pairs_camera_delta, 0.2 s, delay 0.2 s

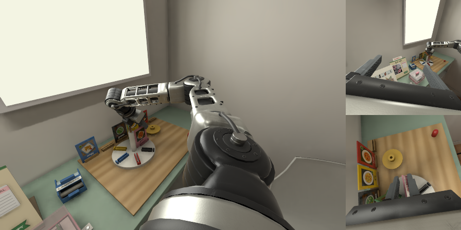R -144 50 643, 30 52 80, 84 26 -48, 22. L -329 139 -185, -30 -35 89, 94 7 34, 110. Base. Head -70 28. Camera 473, 0 -88 -47

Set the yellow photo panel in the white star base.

R: position x=-1 y=-10 z=-5 | L: position x=+0 y=+0 z=+0 rotation rx=+0.0 ry=+0.1 rz=+0.1 | base forward=+0 left=+0 turn_left=+0.0 | head pan=+0.1 tilt=+0.0
